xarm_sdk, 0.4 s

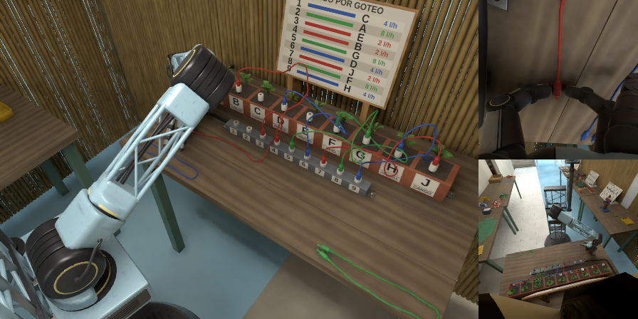R 631 389 12, -10 -5 -99, -88 -46 11, 22, tips 0 -24 158, 30 123 159, 0 21 160, -30 125 157. Base. Camera 120 -594 953, 42 56 -72, 76 -65 -6
arm.set_servo_cartesian([630.9, 389.0, 12.4, 173.6, 0.1, -62.6])
arm.set_gripper_position(122)
arm.move_thumb(0.0, -23.7, 157.7)
arm.move_index(30.3, 122.5, 159.0)
arm.move_middle(0.0, 21.4, 160.1)
arm.move_ring(-30.3, 124.6, 157.0)
base.move(0.0, 0.0, 0.0)

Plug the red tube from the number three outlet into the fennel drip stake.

arm.set_servo_cartesian([631.6, 389.1, 4.6, 173.8, 0.1, -62.6])
arm.set_gripper_position(115)
arm.move_thumb(0.0, -22.0, 158.0)
arm.move_index(30.3, 125.4, 156.2)
arm.move_middle(0.0, 19.4, 160.2)
